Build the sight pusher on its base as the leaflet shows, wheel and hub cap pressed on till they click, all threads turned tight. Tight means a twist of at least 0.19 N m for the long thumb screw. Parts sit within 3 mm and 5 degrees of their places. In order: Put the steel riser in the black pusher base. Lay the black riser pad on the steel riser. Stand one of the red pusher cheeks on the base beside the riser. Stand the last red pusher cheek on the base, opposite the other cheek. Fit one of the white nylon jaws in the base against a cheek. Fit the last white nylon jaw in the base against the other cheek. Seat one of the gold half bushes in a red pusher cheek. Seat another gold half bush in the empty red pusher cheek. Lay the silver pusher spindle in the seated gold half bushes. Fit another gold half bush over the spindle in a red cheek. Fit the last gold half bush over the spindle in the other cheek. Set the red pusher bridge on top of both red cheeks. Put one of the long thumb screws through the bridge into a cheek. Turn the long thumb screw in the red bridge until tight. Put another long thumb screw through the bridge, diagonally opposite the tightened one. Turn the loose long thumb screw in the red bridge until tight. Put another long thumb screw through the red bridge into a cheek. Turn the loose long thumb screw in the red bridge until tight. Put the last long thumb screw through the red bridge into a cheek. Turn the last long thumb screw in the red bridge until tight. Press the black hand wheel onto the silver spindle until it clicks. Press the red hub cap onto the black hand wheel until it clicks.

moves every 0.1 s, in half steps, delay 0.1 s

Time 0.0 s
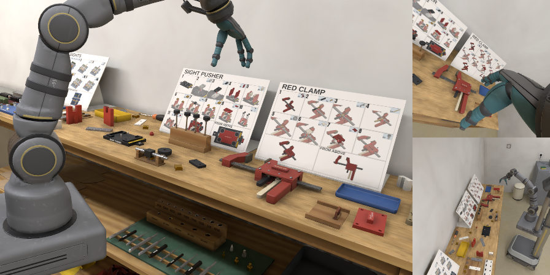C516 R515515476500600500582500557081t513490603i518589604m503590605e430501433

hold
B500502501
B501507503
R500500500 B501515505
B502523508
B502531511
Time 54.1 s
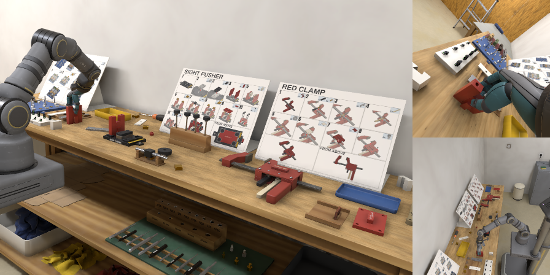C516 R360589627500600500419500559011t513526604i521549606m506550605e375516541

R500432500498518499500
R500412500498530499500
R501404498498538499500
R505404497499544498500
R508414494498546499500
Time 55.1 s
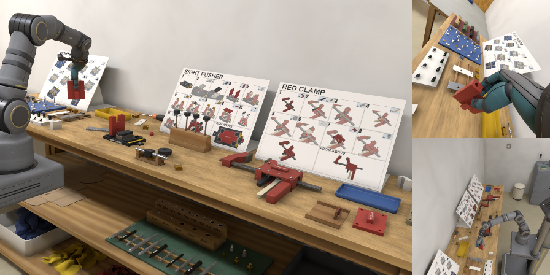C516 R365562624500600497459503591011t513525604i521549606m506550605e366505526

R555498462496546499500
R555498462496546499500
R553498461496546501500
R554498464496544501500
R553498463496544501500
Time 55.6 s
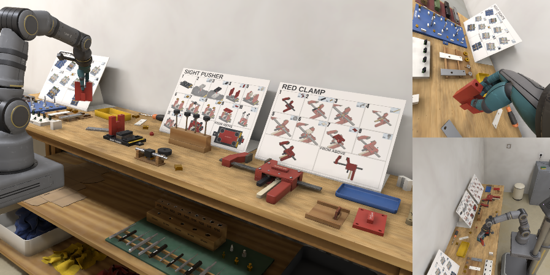C516 R376562615499600495493505600011t513525604i521549606m506550605e363501517

R554498464496546501500
R553498461498546501500
R555498462498546501500t503514495i498493497
R554498464498544499500
R554498464496546501500
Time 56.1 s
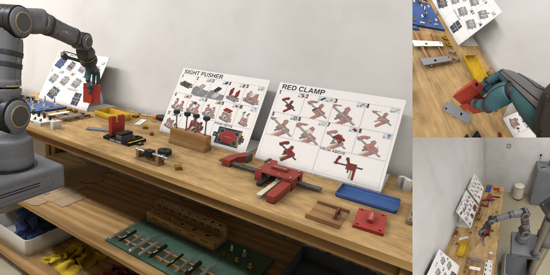C516 R387562607495600494528508596011t513525604i521549606m506550605e362500510

R553498463496546501500
R553498461498546501500
R555498462498546501500
R555498462497546503500
R554500464497546503500
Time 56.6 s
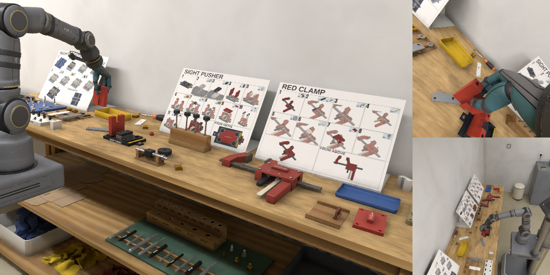C516 R399562598492599494559510580011t514526604i520550606m506550605e361499507

R553500463497544503500
R553498461499544502500t501513496i498492497
R553498461499546502500
R555498462499546502500
R555498462497546503500
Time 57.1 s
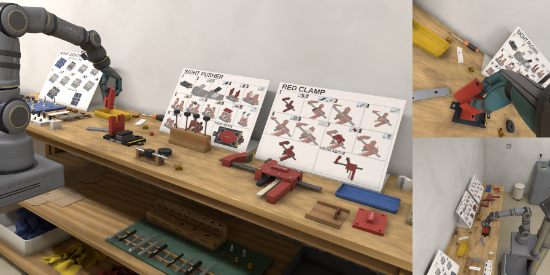C516 R411562590488599496583512554011t513526604i520549605m506550605e362499506

R555498462499544504500
R553500461499544504500
R553500461499546502500
R553498463499546502500
R553498463499546502500
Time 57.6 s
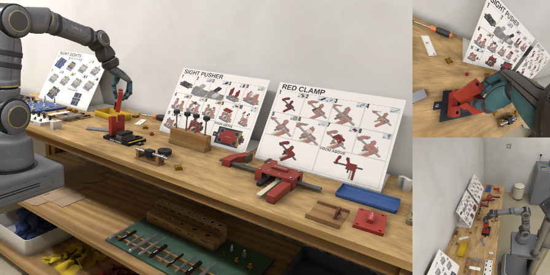C516 R422562582484599501596515522011t513526604i520549605m506549605e363500507

R553498461499546502500
R553500463501546502500
R548506466501546502500
R542516471501544502500
R529534479501544502500
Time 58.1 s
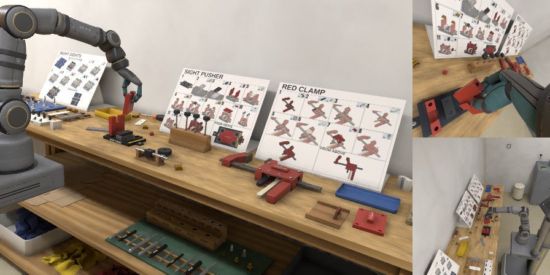C516 R434562573484598507598517487011t513526604i520549605m506549605e366500511

R517552486501544502500
R506566493501546502500
R503570497501544502500
R500566500501536502500t500514496
R500560500501528502500
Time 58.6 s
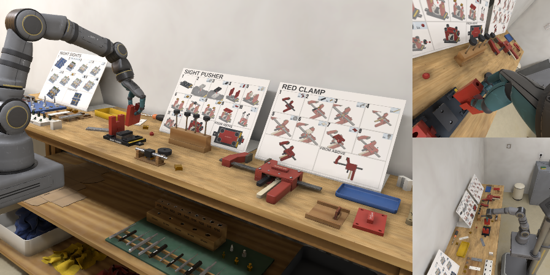C516 R437574571485598514587519455011t513526604i520549605m506549605e370502517

R500546500
R501530498500508500500
R501514498
hold
hold
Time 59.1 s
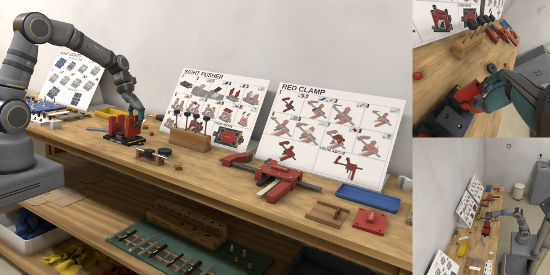C516 R437584571486598516580520444011t512526604i520549605m506549605e372504521

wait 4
R502500501
R504504499501502502500
R506506500
R507508498501502502500
R505506497
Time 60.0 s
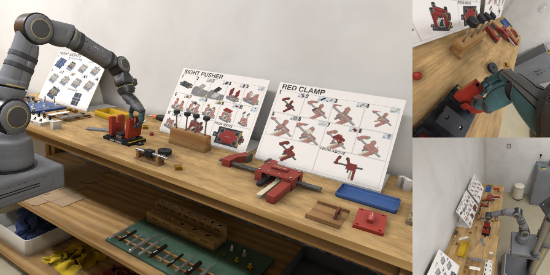C516 R438585571486598516580521443011t512526604i520549605m506549605e372504522

R503504497
R501500496
R502500494
R499498498495500496500
R498498501492500491500
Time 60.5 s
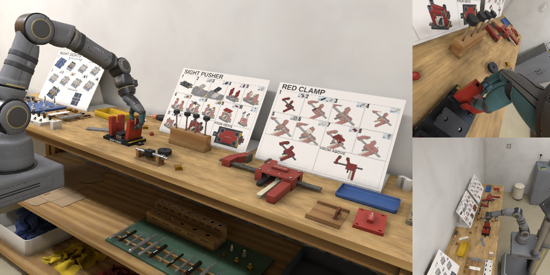C516 R438586570485598517579522443011t512526604i520549605m506549605e373505522

R494500507487498488500
R492502506485498487500
R491502510484498485500
R493502510484498485500
R493502510487498488500
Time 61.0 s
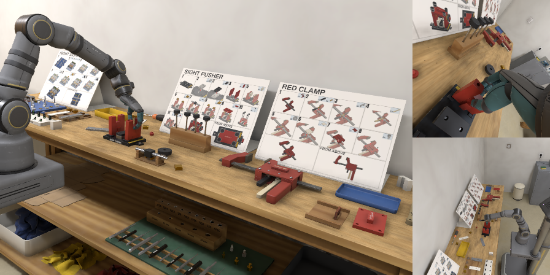C516 R437586571495600506581508443011t512526604i520549605m506550606e372505524

R496504507490500493500
R498504506495500496500
R499504504
hold
R500500500
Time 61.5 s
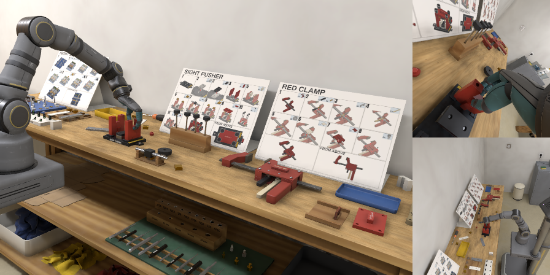C516 R436587572499600500582501443011t512526604i520549605m506550605e371507528

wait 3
Rt501507498i500496499m499497499
Rt501500500i500499500m500499500
Rt500499500i500501500m500501500
Rt500499500i499502500m500502500
Rt500499500i500503500m500503500
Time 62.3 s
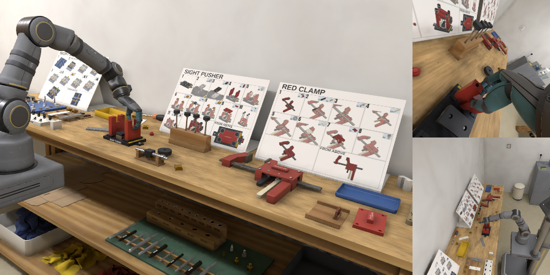C516 R436587572499600500582501443014t512523605i520550606m506551606e371507528

Rt500498500i500503500m500503500
Rt500492500i500509500m500509500
Rt500493500
Rt500497500
hold
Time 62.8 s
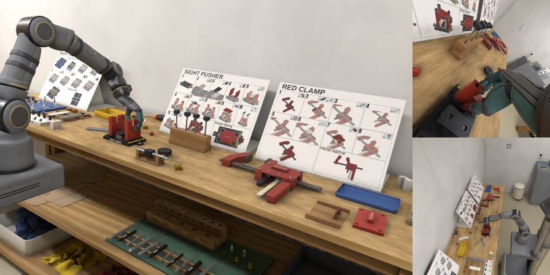C516 R436587572499600500582501443030t512517605i520560606m506560606e371507528

hold
hold
Rm500500499
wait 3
R500492500t500495500i500505500m500505500
R500480500t500489500i500511500m500511500
R502460501500498500500t500487500i500513500m500513500
R502446499500494500500
R501440498502486499500
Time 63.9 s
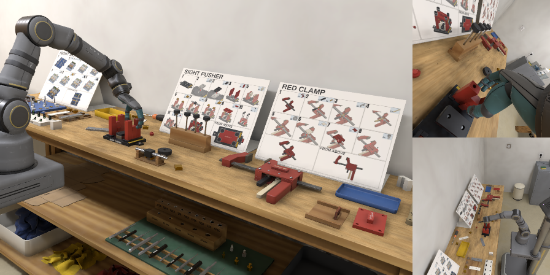C516 R436583572499600500582501443052t512507605i520572606m506572605e370505525

R496444499502478499500
R482456505505468497500
R463468512505460497500
R438482519505456497500
R417490526504456499500
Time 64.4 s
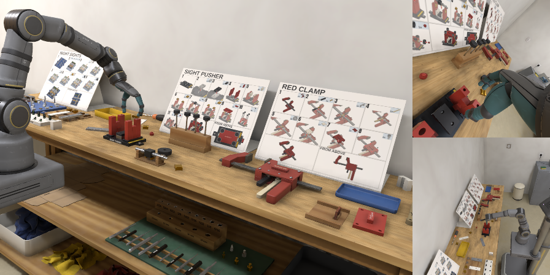C516 R433573573501600503591501459057t512504605i520574606m506574605e367502517

R401498531504456499500
R397498532506456500500
R395500532506456500500
R397500532506456502500
R396500534506456502500
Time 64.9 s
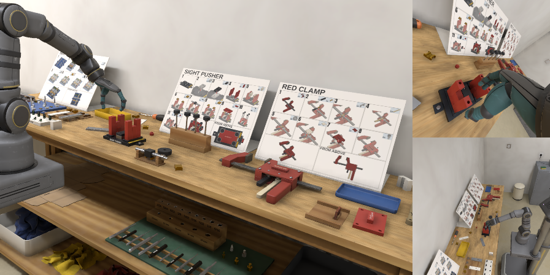C516 R412572580500600508600500493057t512504605i520574606m506574605e361499506

R396500534506456502500
R395500532506456502500
R397500532505456504500
R396500534505456504500
R396500534505456504500
